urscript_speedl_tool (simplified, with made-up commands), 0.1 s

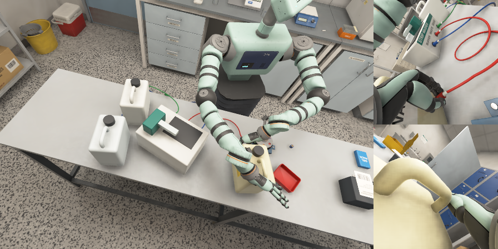R 370 717 156, 27 93 -24, 72 -37 -59, 24, tips 44 88 62, 22 121 81, 4 129 86. L 360 797 385, 3 99 -13, 98 0 18, 10, tips 12 -26 105, 21 -47 106, 6 -50 105. Base. Camera 853, 9 85 52, 99 -11 0

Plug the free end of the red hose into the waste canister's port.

right: speedl(in_tool([-0.003, 0.003, 0.004, 0.00, 0.00, 0.00]), a=5)
right: rq_move(176)
right: set_thumb([0.000, 0.000, 0.000])
right: set_index([0.000, 0.000, 0.000])
right: set_middle([0.000, 0.000, 0.000])
left: speedl(in_tool([-0.019, -0.011, 0.007, 0.00, 0.00, 0.00]), a=5)
left: rq_move(255)
left: set_thumb([0.003, -0.020, -0.005])
left: set_index([-0.008, 0.012, -0.005])
left: set_middle([0.000, 0.000, 0.000])
set_base([0.000, 0.000, 0.00])
